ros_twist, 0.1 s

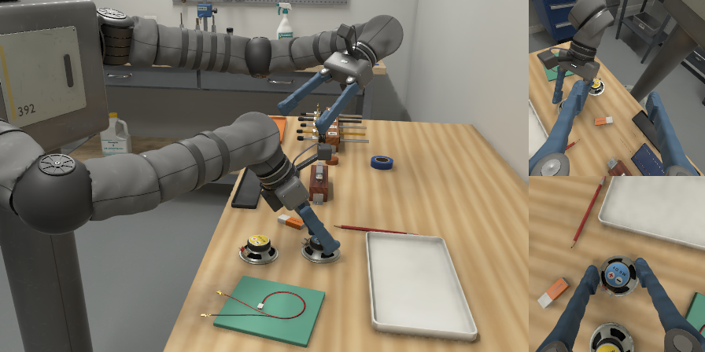R 599 166 40, 40 39 -83, 69 -72 0, 60. L 511 263 242, -41 -71 -57, -89 45 7, 100. Camera 863 -628 516, -40 83 -39, 90 44 1

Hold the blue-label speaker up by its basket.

right_twist: {linear: {x: 0.000, y: 0.000, z: 0.000}, angular: {x: 0.00, y: 0.00, z: 0.00}}
right_gripper: {position: 0.060}
left_twist: {linear: {x: 0.000, y: 0.000, z: 0.000}, angular: {x: 0.00, y: 0.00, z: 0.00}}
left_gripper: {position: 0.100}
